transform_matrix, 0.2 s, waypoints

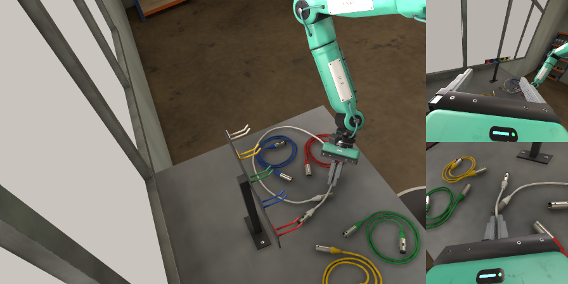R 253 -426 854, 76 5 -65, 6 -100 -1, 5. L 482 29 1287, 11 -99 -8, -99 -11 3, 110. Camera 862 -234 1882, -44 -49 -76, -53 82 -22
right matrix: 0.651 0.059 0.757 0.253 0.031 -0.998 0.052 -0.426 0.759 -0.010 -0.651 0.854; gripper: 0.005
left matrix: 0.034 -0.994 0.105 0.482 -0.080 -0.108 -0.991 0.029 0.996 0.025 -0.083 1.287; gripper: 0.110

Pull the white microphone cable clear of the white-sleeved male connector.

right matrix: 0.651 0.059 0.757 0.252 0.030 -0.998 0.051 -0.425 0.759 -0.010 -0.651 0.855; gripper: 0.000
left matrix: 0.033 -0.994 0.105 0.482 -0.079 -0.108 -0.991 0.029 0.996 0.024 -0.082 1.287
